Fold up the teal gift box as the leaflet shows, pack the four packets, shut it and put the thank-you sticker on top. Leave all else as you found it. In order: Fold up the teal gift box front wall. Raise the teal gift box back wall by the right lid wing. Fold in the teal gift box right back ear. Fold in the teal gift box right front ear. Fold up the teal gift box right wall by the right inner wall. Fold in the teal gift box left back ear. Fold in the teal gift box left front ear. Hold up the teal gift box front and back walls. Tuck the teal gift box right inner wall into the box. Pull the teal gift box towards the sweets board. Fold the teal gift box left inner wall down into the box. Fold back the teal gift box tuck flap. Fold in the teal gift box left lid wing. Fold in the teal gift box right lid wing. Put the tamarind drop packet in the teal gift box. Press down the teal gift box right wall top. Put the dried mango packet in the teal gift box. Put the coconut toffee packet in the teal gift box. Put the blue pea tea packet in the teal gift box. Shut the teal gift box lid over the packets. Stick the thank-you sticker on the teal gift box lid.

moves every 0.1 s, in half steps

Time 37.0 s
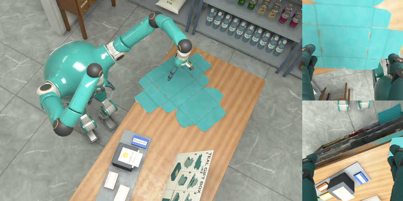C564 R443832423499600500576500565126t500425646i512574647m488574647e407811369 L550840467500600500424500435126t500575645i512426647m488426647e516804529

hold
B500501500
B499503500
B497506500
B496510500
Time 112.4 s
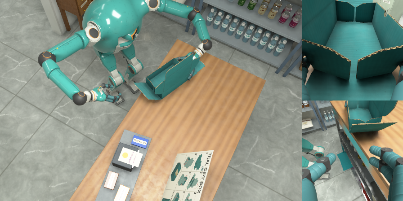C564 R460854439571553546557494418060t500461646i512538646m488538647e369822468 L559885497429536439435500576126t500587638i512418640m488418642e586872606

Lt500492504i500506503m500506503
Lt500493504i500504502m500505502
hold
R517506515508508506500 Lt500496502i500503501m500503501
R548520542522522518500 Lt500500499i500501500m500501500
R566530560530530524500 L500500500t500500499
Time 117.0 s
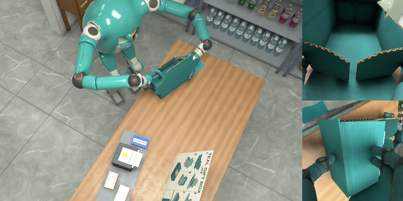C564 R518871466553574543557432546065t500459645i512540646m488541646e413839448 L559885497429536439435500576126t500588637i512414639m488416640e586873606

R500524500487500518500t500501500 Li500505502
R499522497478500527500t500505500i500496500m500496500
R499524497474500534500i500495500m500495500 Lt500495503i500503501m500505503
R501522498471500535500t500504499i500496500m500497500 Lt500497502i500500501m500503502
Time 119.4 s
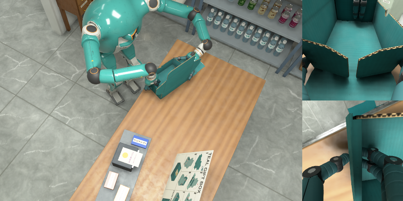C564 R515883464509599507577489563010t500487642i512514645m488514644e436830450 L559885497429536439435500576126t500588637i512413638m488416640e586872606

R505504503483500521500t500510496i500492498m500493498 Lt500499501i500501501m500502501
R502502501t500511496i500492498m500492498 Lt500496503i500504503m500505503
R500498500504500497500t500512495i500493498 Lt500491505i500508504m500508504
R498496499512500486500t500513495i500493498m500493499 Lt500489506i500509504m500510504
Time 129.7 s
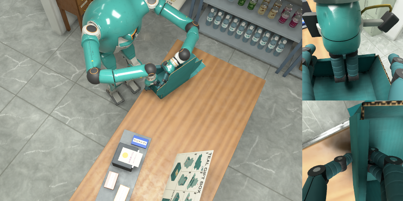C564 R515884464511599509577486562004t500493643i512514645m488514645e434831450 L515869470424544453449504586126t500575645i512426647m488425646e580863566

L503526499
Lm500501501
hold
Lm500502501
Lm500502501
Rt500511495i500491497m500488496
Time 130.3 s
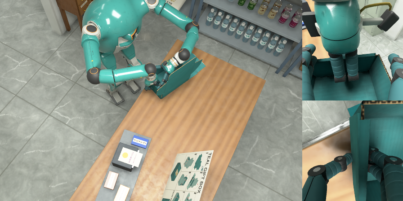C564 R515884464511599509577486562004t500493643i512514645m488514645e434831450 L514869470424544452449505586126t500575645i512426647m488425646e580864567

Rt500504499i500497499m500496499 Lm500502501
Rt500499500i500501500m500501500
Rt500498500i500502500m500502500 Lm500503501
Rt500497500i500503500m500503500
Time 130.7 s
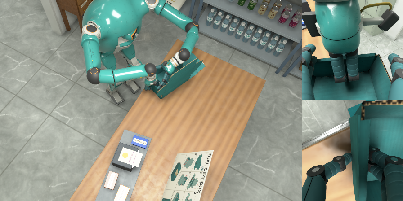C564 R515884464511599509577486562008t500492643i512516645m488516646e434831450 L514869470424544452449505586126t500575645i512426647m488425646e580864567

Rt500496500i500504500m500504500
Rt500483501i500511501m500511500 Lm500503502
Ri500509501m500509501
Rt500488502i500505501m500505501
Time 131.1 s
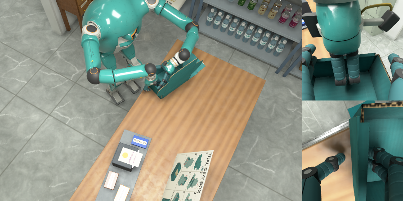C564 R515885464511599509577486562030t500478644i512525646m488525646e434831450 L515869470424544452449505586126t500575645i512426647m488425646e580864567

Rt500495501
R502494496499500502500 Lm500504502
R505466494490500511500
R511436492483500521500
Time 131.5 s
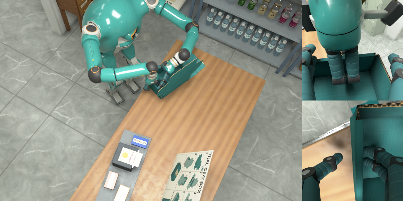C564 R515879464505600504577493563036t500473645i512526646m488526647e437829451 L515869470424544452449505586126t500575645i512426647m488425647e580864567

R513428491487500516500 Lm500505501
R509434491e523458516 Le497504496
R505436489499500502500
R504442488
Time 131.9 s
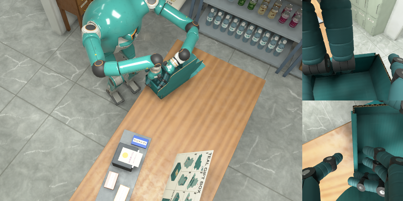C564 R516864462500600500578500563036t500473645i512526646m488526647e443820454 L515869470424544452449505586126t500575645i512426647m488425646e580863567

R489468481
R473494473
R477514479 Lm500506503
R491520491
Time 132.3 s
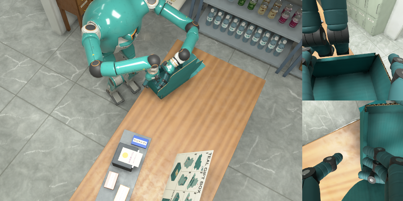C564 R512863458500600500578500563036t500473645i512526646m488526647e439819454 L515869470424544452449505586126t500575645i512426647m488425646e580863567

R501524498
R501524498
R501520498 Lm500506502
R502516496
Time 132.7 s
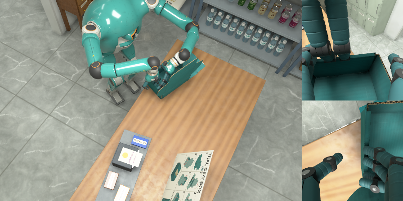C564 R512867458500600500578500563036t500473645i512526646m488526647e439821453 L515869470424544452449505586126t500575645i512426647m488425646e580863567

R502516496 Lm500506502
R500520496m500501500 Lm500507502
R500522496i500501501m500502501
R500522496
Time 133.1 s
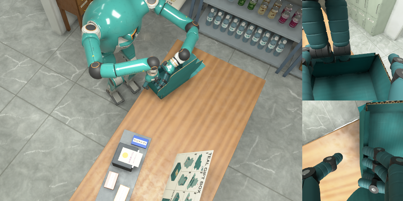C564 R513868459502600500577498563034t500473645i512524645m488524645e438822453 L515869470424544452449505586126t500575645i512426647m488425646e580863566

R498522495i500502502m500503502 Lm500508503
Ri500503502m500504502
hold
Rm500504502 Lm500509504
Ri500504503m500505503
hold
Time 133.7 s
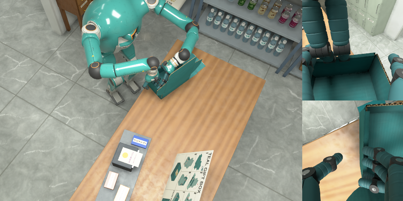C564 R512868459502600501577498563034t500473645i512525645m488524645e438822452 L515869470424544452449505586126t500575645i512426647m488425646e580864566

R500522496 L506518501t500496500i500504500m500509502
R500512496m500506502 L529494517t500488500i500512500m500514501
R500500496t500503500i500500501m500501501 L558470536t500488500m500513501
R503484499498502504500t500505499i500497500m500497500 L579464553t500490500i500510499m500512500e532474556
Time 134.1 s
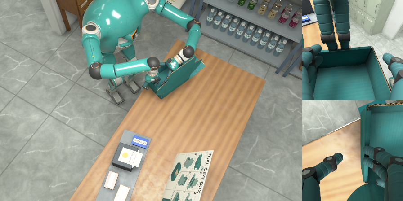C564 R512867458501600501578499563034t500475645i512526647m488526647e438822453 L523865475424545454449501586109t500563646i512438647m488438647e582862570

R504468504499508502500t500511497i500491498m500490498e505476507 L582470564505498503500t500493499i500510499m500510499e533476568
R505468516503532495500t500515495i500486496m500486496 L577476570513490504500t500495500i500511500m500510500e530476578
R508478529508554488500t500497501i500501500m500501500 L572476574526482511500t500495500i500512500m500511500e527468581
R509488536511566487500i500505501 L572476574537472516500t500494500i500512500m500512500
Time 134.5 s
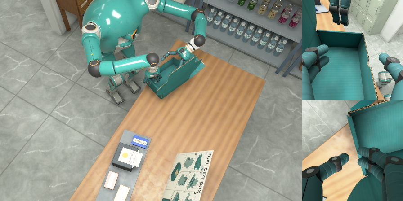C564 R514861462507600504592492539019t500482644i512518645m488518645e437818454 L540860491426547452441487579089t500556646i512451647m488450647e589856587

R510494538515568487500m500507502 L572482574543464517500t500492500i500512500m500511500
R510496543517568488500 L577490574546462521500t500491500i500512500m500511500
R507498544519568489500 L581498570545460522500t500491500i500512500m500512500
R507500544521568490500e479494498 L584510565543460522500t500491500i500505500m500511500
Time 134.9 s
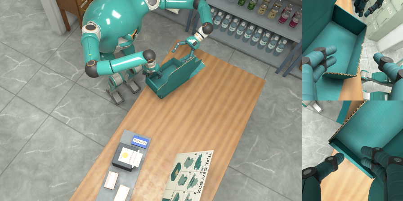C564 R516860472518598511598483487030t500476645i512523646m488523647e434818453 L557858507433552447426454549064t500546646i512465647m488464647e591847607

R506502546522568491500 L583518562540458522500t500491500i500505500m500505500
R506504546525566495500 L579528562538458523500t500491500m500504500
R504510545528566494500 L580536565538458523500t500500499i500502500e484460572
R505520543527564496500 L575542565537458525500t500494499i500507499m500507499
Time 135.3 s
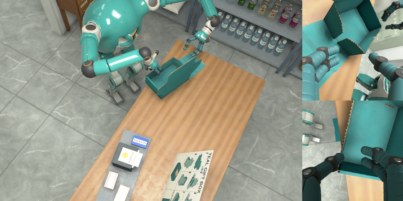C564 R517860481529594517582485444030t500476645i512523646m488523647e429817452 L572863519440556443426434513053t500538646i512468647m488469647e588839624

R507530539526558497500 L570546566537456525500t500496500i500501500m500501500
R513544531519536498500e497510496 L561550571534454526500m500499500
R517554520 L550548570529456526500i500499500m500499500
R521558515 L529530546519472516500t500491499i500507499m500506499
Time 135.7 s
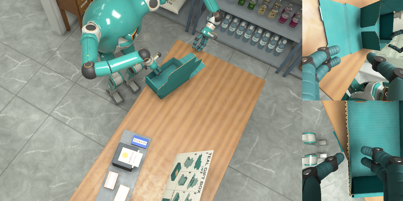C564 R521871488535591521563494423030t500476645i512523646m488523647e429819451 L587875536449560438446422470047t500534645i512470647m488471647e582829637

R521554513t500504500i500497500m500496500 L510512516t500497500i500499500m500499500
R513534506i500496500m500495500 Li500498500
Rt500505500i500496500m500495500 L501500498
Rt500504500i500496500m500495500
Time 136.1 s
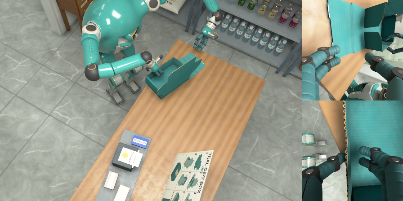C564 R523877489535591521563494423021t500481645i512519646m488518647e432823451 L587875536450560438446422468044t500531645i512470646m488470647e582828638

Rt500504500i500496500m500495500 Lt500501500
Rt500504500i500496500m500495500
Rt500504500i500496500m500495500
Rt500499500i500496500m500495500
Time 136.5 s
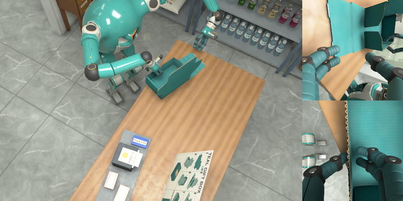C564 R523876489535591521563494423012t500485645i512514646m488512647e432823451 L587875536450560438446422468045t500532645i512470646m488470647e582828638

Rt500499500i500496500m500495500
Ri500496500m500495500
Ri500496500m500494500
Ri500496500
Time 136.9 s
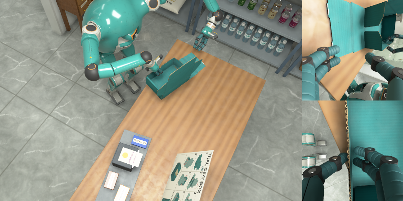C564 R523876489535591521563494423008t500483645i512510646m488506647e432823451 L587875536450560438446422468045t500532645i512470646m488470647e582828638

Ri500496500
Ri500495500
Rt500501500i500499500m500499500
Rt500507498i500497498m500494498
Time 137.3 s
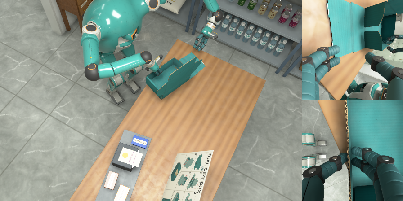C564 R523876489535591521563494423004t500484645i512506646m488504647e432823451 L587875536450560438446422468045t500532645i512470646m488470647e582828638

Rt500503500i500498500m500499500
Rt500501500i500500501m500499499
Rt500508497i500494498m500492496
Rt500517492i500488494m500485493
Rt500521489i500485491m500482490
Ri500487493
Ri500486493m500482491
Rt500520490
hold
Rm500482490
hold
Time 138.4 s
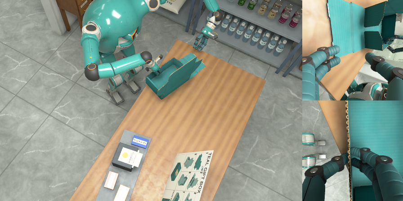C564 R523877489535591521563494423000t500488644i512502645m488502646e432823451 L587875536450560438446422468045t500532645i512470646m488470647e582828638

R501498498502502501500 L498500499502502501500
R505486494512502508500 L496500489500508500500
R509470487520502514500 L496500482500514500500
R505466485522506518500 L498502486
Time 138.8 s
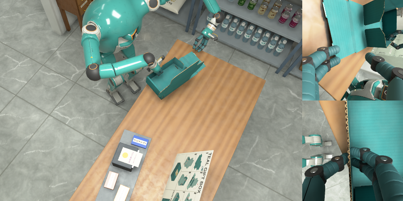C564 R524873488530591528562503422000t500488644i512502645m488502646e434823451 L586875534446560441445422471045t500532645i512470646m488470647e584832635

R502464487524508519500
R496464489523508516500
R496466491521510515500
R498480495513506511500 L500500500
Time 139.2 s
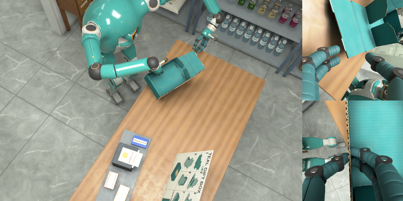C564 R523865486520588543555526421000t500488644i512502645m488502646e437823452 L586875534446560442444422471045t500532645i512470646m488470647e584833634

R501494498504502504500
R500500500
hold
hold
B505496498
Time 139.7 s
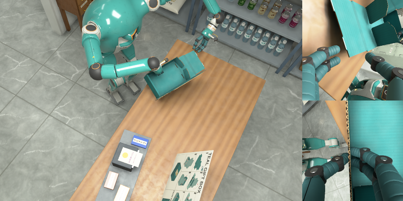C564 R523865486519588543555527421000t500488644i512502645m488502646e438823452 L586875534446560442444422471045t500532645i512470646m488470647e584833634

B512489496
B521482493
B529476491
B534470489
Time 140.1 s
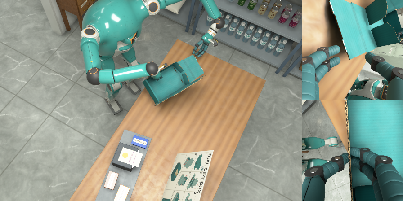C564 R521864477520588543553527420000t500488644i512502645m488502646e435823442 L585875524445560442444422472045t500532645i512470646m488470647e585833621

B536468488
B537468488
B536469488
B532472489
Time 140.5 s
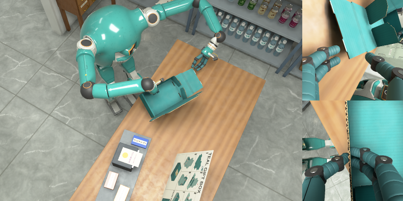C564 R516865450522588542550527418000t500488644i512502645m488502646e429823421 L582875494442560445443422474045t500532645i512470646m488470647e585833595

B526477491
B518484494
B509492497
hold
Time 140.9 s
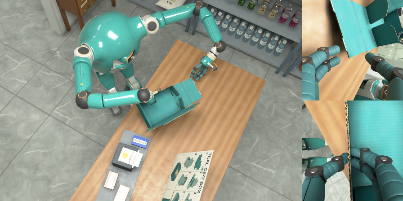C564 R513865437523588542549527417000t500488644i512502645m488502646e425823410 L579875480441560446442422475045t500532645i512470646m488470647e585833581

hold
hold
hold
hold
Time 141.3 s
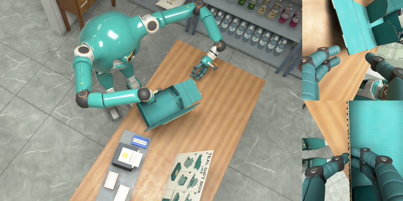C564 R513865438522588541548527417000t500488644i512502645m488502646e426823411 L579875481441560446442422476045t500532645i512470646m488470647e585833581

hold
hold
L495516497
L487532494500502500500
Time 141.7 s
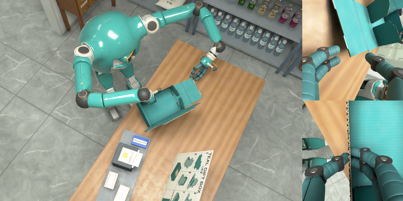C564 R513865438522588542548527417000t500488644i512502645m488502646e426823411 L579877480441560446442422476045t500532645i512470646m488470647e585833581

L473528487
L462512478
L453502474
R499502502498500499500 L456502476t500497500i500502500m500502500
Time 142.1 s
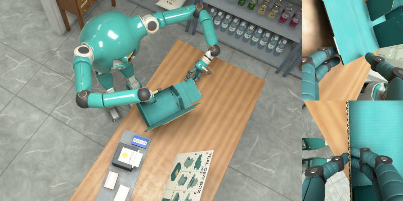C564 R513865438523588541548527417000t500488644i512502645m488502646e426823411 L570880475441560447442422476045t500532645i512470646m488470647e586836579

R496516509489500495500 L476502486t500495499i500503499m500504499
R490528515479500487500i500487494m500481490 L495504497t500497500i500503500m500503500
R488534519476500486500 L502504501t500497500i500503500m500503500
R488536519476500486500 L504504502t500490498i500508499m500507499
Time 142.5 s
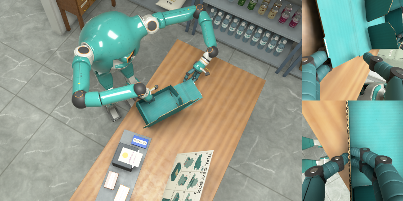C564 R511871441530591528550510414000t500488644i512502646m488502646e421823410 L568881474441560446442422476037t500527645i512473646m488473646e586837578

R488536519474500485500 L504504502t500483495i500513497m500513497
R491532518478500487500t500516493i500490495m500486492 L504504502t500484494i500513496m500513496
R495518511487500491500t500505498i500497499m500495498 L504506502t500489496i500511497m500510497
R497508505t500499500i500501500m500501500 L504506502t500498499i500504499m500503499
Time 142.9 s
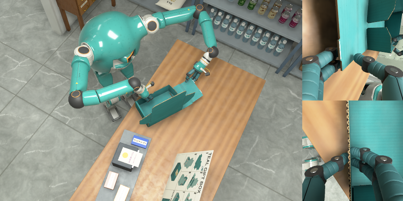C564 R510876443538591515550494414000t500487645i512503646m488502647e417822410 L569882475441560446442422476007t500510639i512485643m488487643e586837578

Rt500498500i500502500m500502500 L506506501t500498500i500503499m500502500
R498498499t500501500i500500499m500500499 L506506501t500499500
R487472494t500499500i500501500m500501500e487482504 Lt500493499i500509499m500507499
R476442490t500494500i500508500m500507500e470470507 Lt500494499i500508499
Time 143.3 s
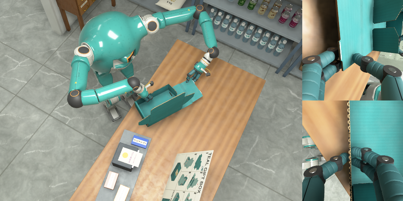C564 R508872442538591516550494413003t500485645i512505646m488504647e415821410 L570883475441560446442422476001t500507640i512487644m488491642e586838578

R471426487t500482500i500516500m500522500e466466510 Lt500497501i500505500m500504500
R471428487496496503500t500482500i500521500m500522500 Lt500502502i500502500m500499502
R482440487486480506500t500489500i500517501m500517500 Lt500505503i500499501m500497502
R494452486475464510500t500498500 Li500499501m500497502
